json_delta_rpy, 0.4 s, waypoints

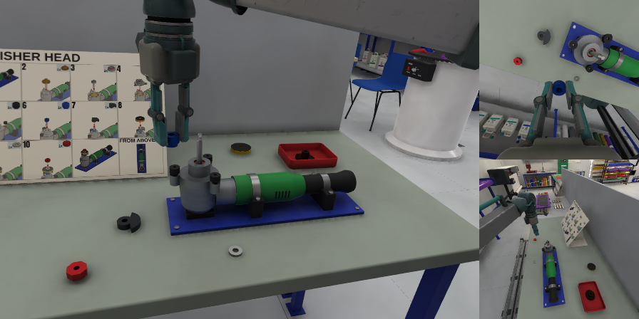R 817 -490 210, 1 0 -100, -92 -39 0, 23. Base. Camera 846 -4 403, -25 -86 -44, -97 25 7

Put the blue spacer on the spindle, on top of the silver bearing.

{"arm": {"position": {"x": -53.0, "y": -69.2, "z": 7.2}, "rotation": {"roll": 0.0, "pitch": 0.1, "yaw": 0.0}, "grip": 0.21}, "base": {"forward": -0.2, "left": 0.0, "turn_left": 0.0}}
